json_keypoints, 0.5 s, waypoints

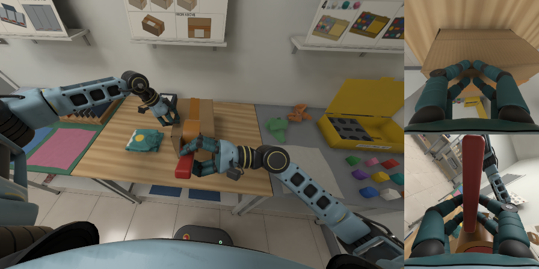R 303 68 322, -5 100 -2, 54 4 84, 15, tips 19 -16 130, 19 15 131, -19 13 130, -19 -18 131. L 539 177 203, 17 -38 -91, 98 14 13, 4, tips 18 10 131, 19 -10 131, -19 -10 131, -19 10 131. Base. Head 6 52. Camera 126 8 641, 62 6 -78, 10 -99 0
{"right": {"points": [309.3, -51.9, 323.5, 293.5, 67.1, 306.9, 312.5, 68.6, 336.4], "thumb": [19.5, -16.3, 130.3], "index": [18.6, 15.0, 130.7], "middle": [-18.6, 13.0, 129.5], "ring": [-18.6, -18.3, 131.0]}, "left": {"points": [518.5, 222.4, 312.0, 550.8, 178.3, 204.5, 527.7, 175.0, 201.5], "thumb": [18.4, 10.0, 130.9], "index": [18.6, -9.8, 131.1], "middle": [-18.6, -9.8, 131.4], "ring": [-18.6, 9.9, 131.1]}, "base": [0.0, 0.0, 0.000], "head": [0.100, 0.900]}

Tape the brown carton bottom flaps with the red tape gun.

{"right": {"points": [316.3, -51.1, 329.1, 304.8, 68.3, 318.6, 315.5, 69.1, 335.7], "thumb": [19.2, 7.9, 118.6], "index": [17.6, -21.1, 106.8], "middle": [-18.6, -20.8, 107.6], "ring": [-18.6, 21.9, 105.0]}, "left": {"points": [519.6, 221.3, 307.6, 552.1, 178.3, 199.8, 528.6, 174.9, 196.7], "thumb": [18.3, 10.1, 130.9], "index": [18.6, -10.1, 131.2], "middle": [-18.6, -13.6, 132.9], "ring": [-18.6, 10.0, 131.5]}, "base": [0.0, 0.0, -0.001]}
